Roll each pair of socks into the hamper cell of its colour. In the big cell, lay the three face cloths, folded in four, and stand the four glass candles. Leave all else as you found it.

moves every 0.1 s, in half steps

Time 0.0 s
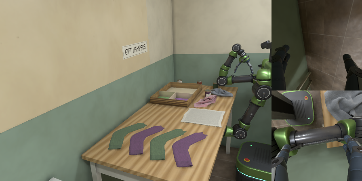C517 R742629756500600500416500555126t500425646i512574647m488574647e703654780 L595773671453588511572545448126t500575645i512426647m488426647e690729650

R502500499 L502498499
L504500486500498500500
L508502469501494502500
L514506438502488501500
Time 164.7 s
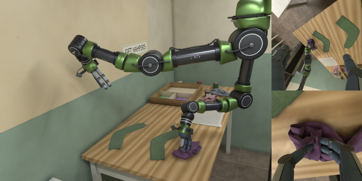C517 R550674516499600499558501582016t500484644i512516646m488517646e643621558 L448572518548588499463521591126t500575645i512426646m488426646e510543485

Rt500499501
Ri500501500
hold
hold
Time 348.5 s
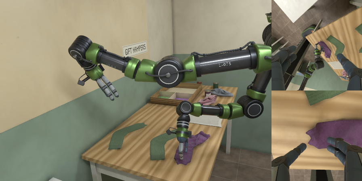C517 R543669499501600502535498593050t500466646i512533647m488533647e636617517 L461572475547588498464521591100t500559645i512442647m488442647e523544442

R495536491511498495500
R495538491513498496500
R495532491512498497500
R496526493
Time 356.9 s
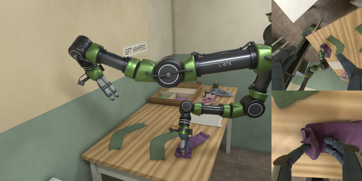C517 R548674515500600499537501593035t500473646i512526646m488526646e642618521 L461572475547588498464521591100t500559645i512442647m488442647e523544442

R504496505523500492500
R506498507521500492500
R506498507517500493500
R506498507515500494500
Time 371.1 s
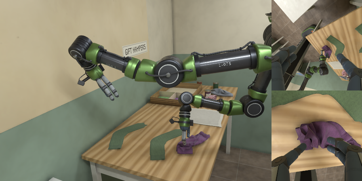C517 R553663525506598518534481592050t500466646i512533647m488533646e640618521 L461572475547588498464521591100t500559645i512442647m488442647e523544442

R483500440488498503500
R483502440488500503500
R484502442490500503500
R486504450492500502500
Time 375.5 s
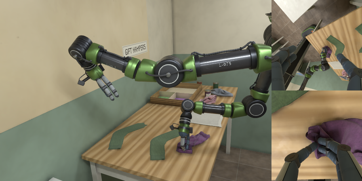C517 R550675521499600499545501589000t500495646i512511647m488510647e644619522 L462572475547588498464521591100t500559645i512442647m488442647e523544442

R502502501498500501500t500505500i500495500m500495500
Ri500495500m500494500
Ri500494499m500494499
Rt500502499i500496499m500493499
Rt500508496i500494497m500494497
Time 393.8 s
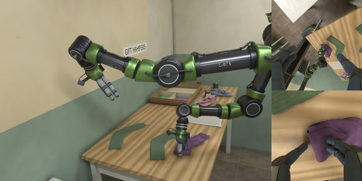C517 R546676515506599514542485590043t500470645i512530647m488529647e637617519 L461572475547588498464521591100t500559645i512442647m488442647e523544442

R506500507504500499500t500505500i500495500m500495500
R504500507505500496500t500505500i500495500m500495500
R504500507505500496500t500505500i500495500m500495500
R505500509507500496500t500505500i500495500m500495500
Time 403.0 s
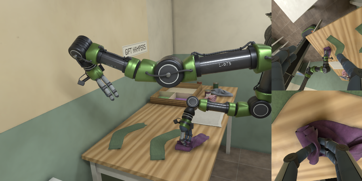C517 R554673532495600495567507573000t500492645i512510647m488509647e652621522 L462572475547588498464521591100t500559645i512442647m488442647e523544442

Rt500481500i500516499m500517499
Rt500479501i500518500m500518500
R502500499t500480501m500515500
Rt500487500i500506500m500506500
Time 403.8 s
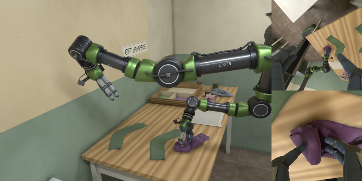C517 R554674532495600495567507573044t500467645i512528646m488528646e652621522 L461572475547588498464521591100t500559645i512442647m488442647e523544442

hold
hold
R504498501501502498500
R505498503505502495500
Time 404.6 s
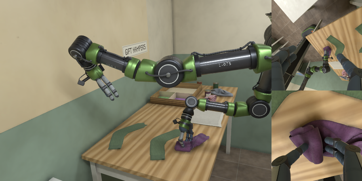C517 R555673533502600502568498573040t500471645i512528646m488528646e650620522 L461572475547588498464521591100t500559645i512442647m488442647e523544442

R507498504510500491500
R507498504509500493500t500501500
R506498507507500494500t500501500
R506498507507500494500t500501501
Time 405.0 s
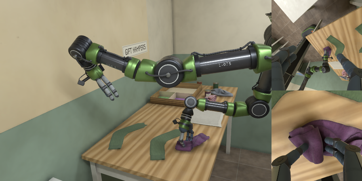C517 R556673534506600506568492573039t500471645i512528646m488528646e649620522 L461572475547588498464521591100t500559645i512442647m488442647e523544442

R506498507507500494500t500501501
R507498504507500494500
R505496503510500491500
R504494501515500486500t500501500
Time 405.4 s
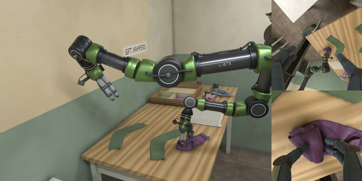C517 R556673534510599510567486573039t500472646i512528646m488528646e648620522 L461572475547588498464521591100t500559645i512442647m488442647e523544442

R502492499520500482500
R502492499522500481500
R500492500522500481500
R502494499520500482500
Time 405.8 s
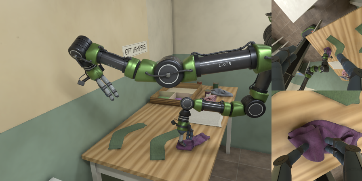C517 R556672535520596522565470570038t500472646i512528646m488528646e643619521 L461572475547588498464521591100t500559645i512442647m488442647e523544442

R502494499515500487500
Rt500500499
hold
Rt500499499
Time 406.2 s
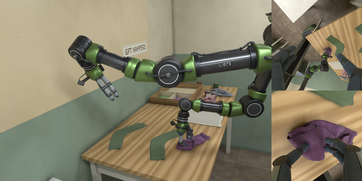C517 R556671535524593526564464568039t500472645i512528646m488528646e640618521 L461572475547588498464521591100t500559645i512442647m488442647e523544442

Rt500499500
hold
Rt500494500i500505500m500505500
R502492501t500490500i500508500m500508500
R505484505t500489500
R508472508
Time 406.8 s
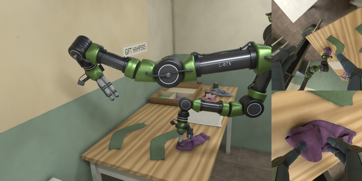C517 R556670535524593527564464568053t500463645i512534646m488534646e640618521 L461572475547588498464521591100t500559645i512442647m488442647e523544442

R511464511498500501500t500499500
R511460509491500507500t500502500
R507460504483500515500
R501464498479500520500
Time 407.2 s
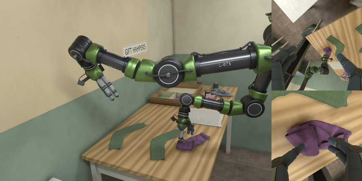C517 R558665536521595523565469570056t500462645i512535646m488535646e642619522 L461572475547588498464521591100t500559645i512442647m488442647e523544442

R495468491475500522500
R486476479478500519500
R479482471482500516500
R476488465487500512500
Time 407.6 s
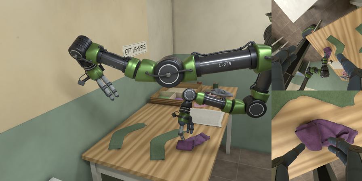C517 R555661533511599511567484572056t500463645i512535646m488536646e645619522 L462572475547588498464521591100t500559645i512442647m488442647e523544442

R475490463489500511500
R478492467490500509500
R484494473
R491496484495500504500
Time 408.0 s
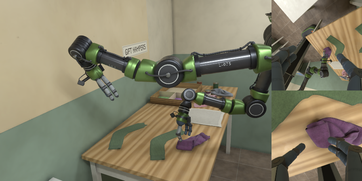C517 R551660528506600506568492573056t500463645i512535646m488536646e644619522 L461572475547588498464521591100t500559645i512442647m488442647e523544442

hold
hold
hold
hold
R502506499502496499500
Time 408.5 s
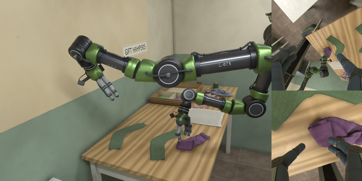C517 R550659527505600505568493573056t500463645i512535646m488536646e644619522 L461572475547588498464521591100t500559645i512442647m488442647e523544442

R504516499504492499500
R504530499507486496500
R505540496509482493500
R505546496510480493500
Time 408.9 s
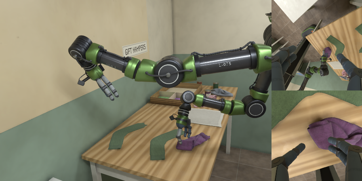C517 R551663526507599508563489577056t500463645i512535646m488536646e643619521 L461572475547588498464521591100t500559645i512442647m488442647e523544442

R505548496512478492500
R506550498510482493500
R506548498
R504542499
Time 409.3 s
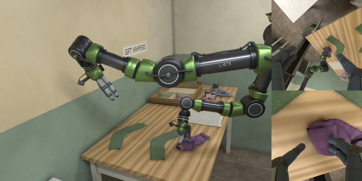C517 R551671526510598515555482582056t500463645i512535646m488536646e642618521 L461572475547588498464521591100t500559645i512442647m488442647e523544442

R504532499
R504520499500498500500
hold
hold
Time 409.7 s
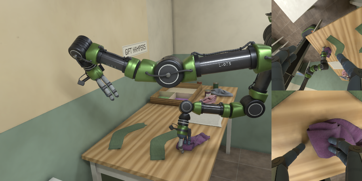C517 R551676526510598515553482583056t500463645i512536646m488536646e642618521 L461572475547588498464521591100t500559645i512442647m488442647e523544442

R502502501
Rm500499501
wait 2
R505500503500500500500t500504500i500496500m500496500
R505500505502500499500t500505500i500495500m500495500
R506500507504500499500t500505500m500495500
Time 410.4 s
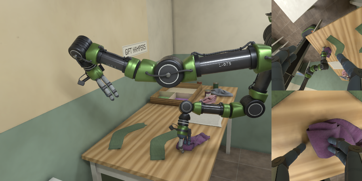C517 R552676526510598516553481583052t500465645i512534646m488534647e642618521 L462572475547588498464521591100t500559645i512442647m488442647e523544442

R506500507505500496500t500505500i500495500m500495500
R507502509505500496500t500505500i500495500m500495500
R507502509505500496500t500505500i500495500m500494500
R507502509507500496500t500505500i500495500m500494500
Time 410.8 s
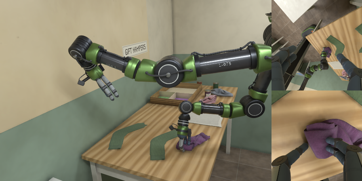C517 R552676527512597519553478582041t500471645i512530646m488529647e641618521 L461572475547588498464521591100t500559645i512442647m488442647e523544442

R506500507509500495500t500505500i500495500m500494500
R506500507509500495500t500505500i500496500m500494500
R506500507509500493500t500504500i500496500m500494500
R506502507510500493500t500504500i500496500m500494499
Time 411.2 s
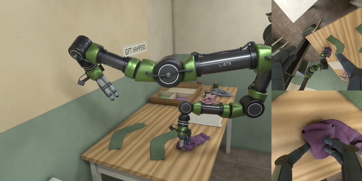C517 R553676528515596524552472581030t500477645i512525646m488523647e640618520 L461572475547588498464521591100t500559645i512442647m488442647e523544442

R506502507512500492500t500505500i500496500m500494499
R506502507516500491500i500496500m500494499
R506500507518500489500t500505500i500496500m500495500
R505500505t500505500m500496500
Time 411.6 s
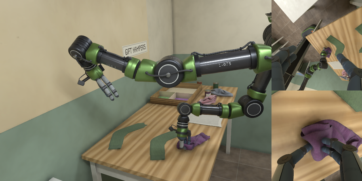C517 R554676529520593531550463578020t500482645i512520646m488518646e638617520 L461572475547588498464521591100t500559645i512442647m488442647e523544442

Rt500505500i500497501m500496500
Rt500505500i500497501m500495500
Rt500505500i500496500m500495500
Rt500505500i500495500m500495500
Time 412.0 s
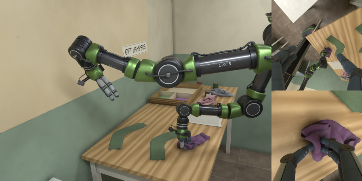C517 R554676530522591534549460577013t500486646i512517647m488515647e637617519 L461572475547588498464521591100t500559645i512442647m488442647e523544442

Rt500506500i500495500m500494500
Rt500506499i500495500m500493499
Rt500507499i500494499m500492499
Rt500502499i500493499m500497499
Ri500493499
R502502501t500509496i500493497m500491496
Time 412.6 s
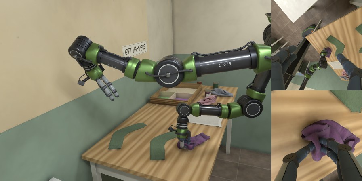C517 R554676530522591534549459577009t500488647i512514648m488514648e637617519 L462572475547588498464521591100t500559645i512442647m488442647e523544442

Rt500517492i500488495m500485494
Rt500524488i500482492m500480492
Rt500522488i500482492m500480491
hold
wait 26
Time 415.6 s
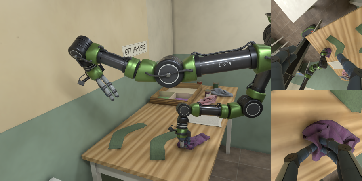C517 R554676530522591534549459577002t500494644i512513647m488513647e637617519 L462572475547588498464521591100t500559645i512442647m488442647e523544442

R502496501493502506500
R502490501486502510500
R505482503478504517500
R505476505469504521500
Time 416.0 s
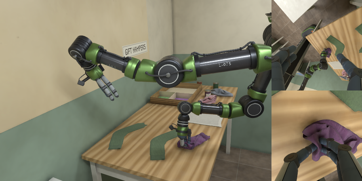C517 R554674530517595527552468579002t500494644i512513647m488513647e639618520 L461572475547588498464521591100t500559645i512442647m488442647e523544442

R505470505463506525500
R505468505461506525500
R505466505461506525500
R506466507461506525500
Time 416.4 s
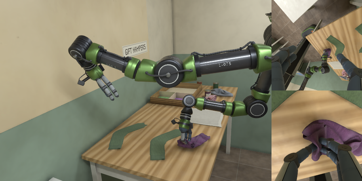C517 R554669530504600506557492582001t500494644i512513647m488512647e646619522 L462572475547588498464521591100t500559645i512442647m488442647e523544442

R507470509462508527500
R510474512462510529500
R512476513464512529500
R512476513464512529500
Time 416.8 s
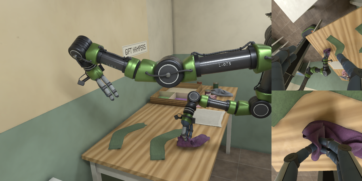C517 R555665531489598486561518577001t500494644i512513647m488512647e653621523 L461572475547588498464521591100t500559645i512442647m488442647e523544442

R512476513464512529500
R512480513464514529500m500481492
R515482517467516530500
R520488521469518530500
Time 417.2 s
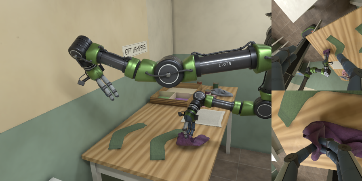C517 R556662533472591470562542567001t500494644i512512646m488512647e659622522 L461572475547588498464521591100t500559645i512442647m488442647e523544442

R525492524469520531500
R528496527471522531500
R528498527471522531500
R528500527473522528500
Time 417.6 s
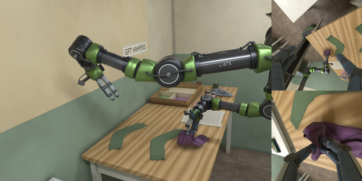C517 R560661537453579460560562551001t500494644i512512646m488512647e667622518 L462572475547588498464521591100t500559645i512442647m488442647e523544442

R528508525481522522500
R527518523489522513500i500484493
R527524522496522507500
R526528520498522501500
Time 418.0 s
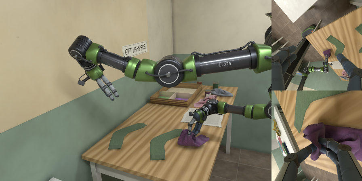C517 R564664541442572462560569540001t500494644i512512646m488512647e671622514 L462572475547588498464521591100t500559645i512442647m488442647e523544442

R520530513506518490500
R512530505513512480500
R504526501516508477500
R501522498514504477500
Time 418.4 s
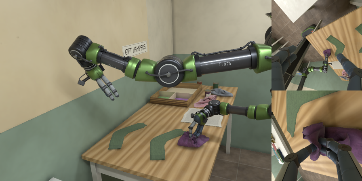C517 R566669542447579470569561539001t500494644i512512646m488512647e674622512 L462572475547588498464521591100t500559645i512442647m488442647e523544442

hold
R500506500
hold
R502500499501502498500
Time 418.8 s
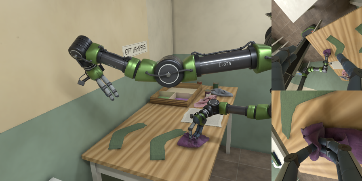C517 R566670542451583472572556541001t500494644i512512646m488512647e674622512 L462572475547588498464521591100t500559645i512442647m488442647e523544442

hold
R502498499
R502498501500500500500
hold
hold
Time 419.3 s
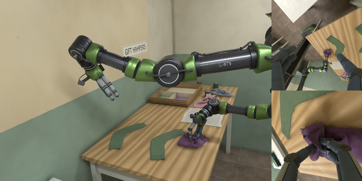C517 R566670542451583473573556540001t500494644i512512646m488512647e674622512 L462572475547588498464521591100t500559645i512442647m488442647e523544442

hold
R502500499503500495500
R499500498507500488500
R497502497512500478500
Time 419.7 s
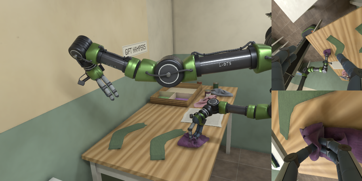C517 R566670542455585474575552542001t500494644i512512646m488512647e674622513 L462572475547588498464521591100t500559645i512442647m488442647e523544442

R497502497517500470500
R497502497519500465500
R497502497521500463500
R497504497523500462500
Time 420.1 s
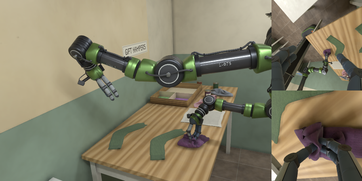C517 R565671541472595484583533546001t500494644i512512646m488512647e671622515 L462572475547588498464521591100t500559645i512442647m488442647e523544442

R496502499523500462500
R498502499518500468500
R498502499516500475500
hold
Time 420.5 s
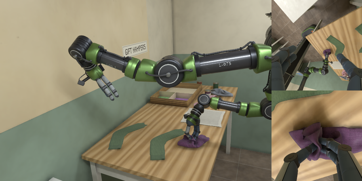C517 R565672542489599493586513549001t500494644i512512647m488512647e666622518 L461572475547588498464521591100t500559645i512442647m488442647e523544442

R502500499506500492500
hold
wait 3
Rt500515492i500486494m500484493
Rt500500498i500498498m500497497
